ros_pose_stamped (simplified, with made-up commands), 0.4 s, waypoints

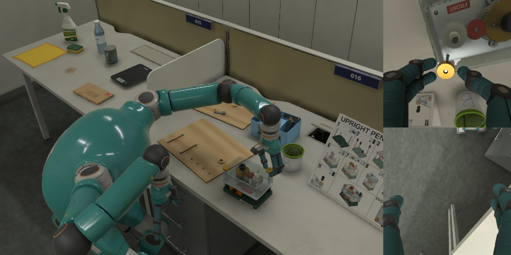R 343 -265 225, 0 0 -100, 0 100 0, 126, tips 0 -75 146, 12 74 147, -12 74 147. L 603 118 130, 3 -3 -100, -72 69 -4, 30, tips 0 24 145, 12 -23 147, -12 -23 146. Base. Camera 731 -1062 1196, -27 76 -59, 96 28 -7
right_pose: {position: {x: 0.3428, y: -0.2652, z: 0.2252}, orientation: {x: 0.000, y: 1.000, z: 0.000, w: 0.001}}
right_gripper: {position: 0.1261}
right_thumb: {thumb_x: 0.0000, thumb_y: -0.0749, thumb_z: 0.1456}
right_index: {index_x: 0.0115, index_y: 0.0736, index_z: 0.1467}
right_middle: {middle_x: -0.0115, middle_y: 0.0736, middle_z: 0.1467}
left_pose: {position: {x: 0.6032, y: 0.1177, z: 0.1304}, orientation: {x: -0.394, y: 0.919, z: -0.020, w: 0.009}}
left_gripper: {position: 0.0303}
left_thumb: {thumb_x: 0.0000, thumb_y: 0.0241, thumb_z: 0.1454}
left_index: {index_x: 0.0115, index_y: -0.0233, index_z: 0.1466}
left_middle: {middle_x: -0.0115, middle_y: -0.0235, middle_z: 0.1465}
base: {forward: 0.0000, left: 0.0000, turn_left: 0.000}

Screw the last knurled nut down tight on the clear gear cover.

right_pose: {position: {x: 0.3428, y: -0.2652, z: 0.2251}, orientation: {x: 0.000, y: 1.000, z: 0.000, w: 0.001}}
left_pose: {position: {x: 0.6021, y: 0.1173, z: 0.1311}, orientation: {x: -0.583, y: 0.812, z: -0.018, w: 0.013}}
left_gripper: {position: 0.0313}
left_thumb: {thumb_x: 0.0000, thumb_y: 0.0246, thumb_z: 0.1453}
left_index: {index_x: 0.0115, index_y: -0.0240, index_z: 0.1466}
left_middle: {middle_x: -0.0115, middle_y: -0.0239, middle_z: 0.1464}
